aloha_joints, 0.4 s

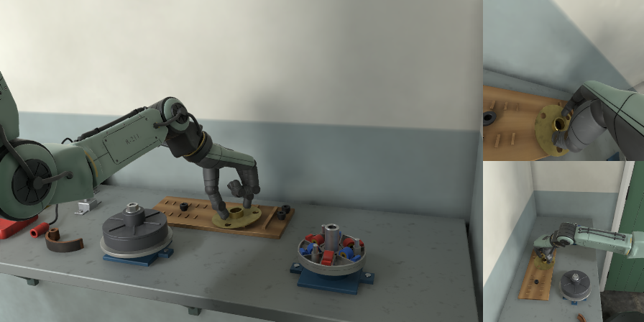R joints 16 7 86 -25 -59 31, 602 -217 41, 1 -12 -99, 74 -67 9, 23, tips 20 27 149, 20 85 150, 8 52 89, -13 48 80. Torso joints 818. Base. Camera -351 -447 493, 92 20 -34, 20 -98 -5
[0.281, 0.130, 1.509, -0.432, -1.025, 0.543, 0.20, 0.020, 0.027, 0.149, 0.020, 0.085, 0.150, 0.008, 0.052, 0.089, -0.013, 0.048, 0.080, 0.818, 0.000, 0.000, 0.000]

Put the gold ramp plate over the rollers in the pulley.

[0.282, 0.132, 1.494, -0.435, -1.012, 0.549, 0.17, 0.019, 0.032, 0.149, 0.020, 0.081, 0.150, 0.008, 0.052, 0.089, -0.013, 0.048, 0.079, 0.818, 0.000, 0.000, 0.000]
